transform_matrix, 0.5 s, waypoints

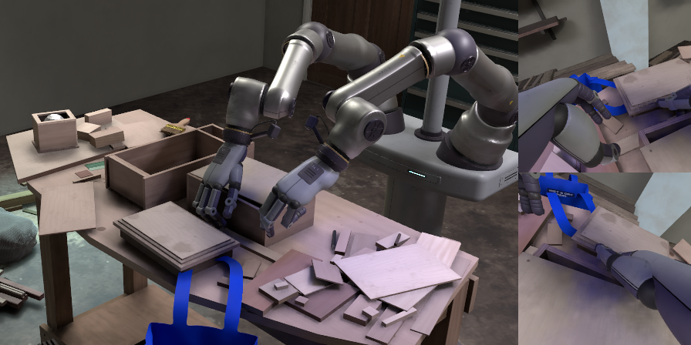R 706 11 27, -21 21 -95, 97 -6 -23, 0, tips 71 105 88, 27 98 125, 6 102 133, -16 97 127. L 745 166 88, 3 -33 -94, -100 -7 -1, 42, tips 17 -23 137, 25 -81 138, 5 -82 138, -11 -30 88. Camera 1684 1038 790, -64 -64 -42, -72 70 4
right matrix: 0.109 0.971 -0.211 0.706 0.975 -0.064 0.212 0.011 0.193 -0.229 -0.954 0.027; gripper: 0.000; thumb: 0.071 0.105 0.088; index: 0.027 0.098 0.125; middle: 0.006 0.102 0.133; ring: -0.016 0.097 0.127
left matrix: 0.067 -0.997 0.034 0.745 -0.940 -0.075 -0.332 0.166 0.334 -0.010 -0.943 0.088; gripper: 0.042; thumb: 0.017 -0.023 0.137; index: 0.025 -0.081 0.138; middle: 0.005 -0.082 0.138; ring: -0.011 -0.030 0.088

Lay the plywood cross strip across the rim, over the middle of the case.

right matrix: 0.110 0.972 -0.209 0.706 0.975 -0.064 0.213 0.011 0.194 -0.227 -0.954 0.025; thumb: 0.071 0.105 0.087; middle: 0.005 0.103 0.134; ring: -0.016 0.096 0.127
left matrix: 0.071 -0.997 0.038 0.746 -0.931 -0.080 -0.355 0.149 0.357 -0.010 -0.934 0.066; gripper: 0.033; thumb: 0.017 -0.031 0.135; index: 0.025 -0.076 0.137; middle: 0.005 -0.077 0.137; ring: -0.011 -0.030 0.086
